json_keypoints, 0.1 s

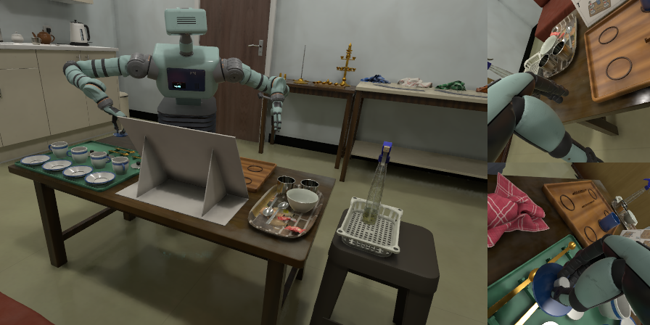R 429 -276 114, -1 -1 -100, 30 95 -1, 8, tips 13 28 104, 17 50 105, 3 47 105. L 450 419 165, 0 0 -100, -100 0 0, 81, tips 13 11 103, 18 -89 104, 3 -89 105. Base. Camera 1774 108 497, -92 12 -36, 11 99 6
{"right": {"points": [429.6, -275.5, 234.2, 424.5, -289.7, 114.4, 432.9, -262.8, 114.1], "thumb": [13.2, 27.6, 104.0], "index": [17.0, 49.5, 104.9], "middle": [3.2, 47.2, 104.6]}, "left": {"points": [450.4, 418.8, 284.9, 399.7, 419.3, 165.1, 500.3, 419.1, 164.8], "thumb": [12.6, 10.7, 103.1], "index": [17.8, -89.3, 104.2], "middle": [3.4, -89.4, 105.4]}, "base": [0.0, 0.0, 0.000]}

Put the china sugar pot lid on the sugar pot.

{"right": {"points": [455.9, -229.1, 235.6, 452.5, -238.2, 115.6, 459.3, -219.4, 115.6], "thumb": [14.3, 42.5, 99.0], "index": [17.5, 40.8, 101.9], "middle": [3.6, 42.6, 102.2]}, "left": {"points": [450.4, 418.9, 285.1, 399.7, 419.3, 165.3, 500.3, 419.1, 165.0], "thumb": [12.5, 10.1, 103.2], "index": [17.7, -88.7, 104.3], "middle": [3.4, -89.5, 105.3]}, "base": [0.1, 0.0, 0.000]}
